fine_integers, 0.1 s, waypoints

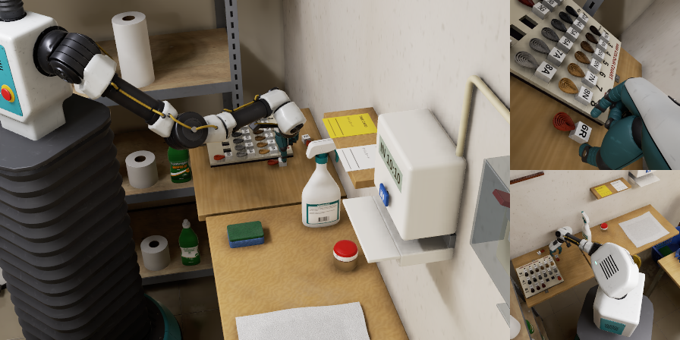R 510 -444 865, 4 2 -100, 77 64 4, 24, tips 13 20 124, 16 74 126, 6 44 74, -10 41 65, -21 38 58. Base. Camera -986 -1447 2092, 65 49 -58, 57 -82 -5
51001,-44359,86502,13260,28206,504,2411,1342,1972,12380,1632,7401,12621,625,4364,7412,-956,4068,6466,-2132,3831,5847,0,0,0

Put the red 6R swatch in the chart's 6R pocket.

51023,-44372,86569,13178,28330,671,2508,1283,1955,12322,1671,7366,12664,626,4367,7426,-954,4064,6583,-2119,3865,5944,7,-72,-1
